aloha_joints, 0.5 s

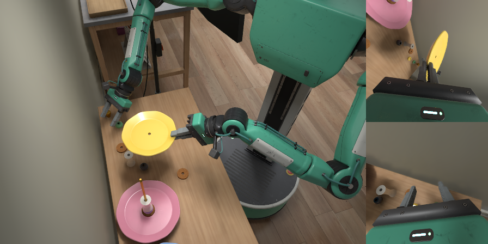R joints 32 77 -67 102 17 -31 -106, 572 -530 118, 71 -9 -70, -12 -99 1, 60. L joints 45 13 -63 107 34 -54 -73, 554 -170 296, 43 -75 -50, 25 -43 87, 5. Torso joints 745. Base. Camera 956 170 1051, -48 -37 -79, -62 79 1
[0.787, 0.220, -1.093, 1.864, 0.587, -0.941, -1.281, 0.05, 0.558, 1.349, -1.169, 1.772, 0.298, -0.533, -1.856, 0.54, 0.745, 0.000, 0.000, 0.000]

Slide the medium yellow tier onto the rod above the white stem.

[0.836, 0.228, -0.970, 1.867, 0.506, -1.060, -1.155, 0.00, 0.558, 1.351, -1.168, 1.774, 0.299, -0.534, -1.857, 0.54, 0.744, 0.000, 0.000, 0.000]
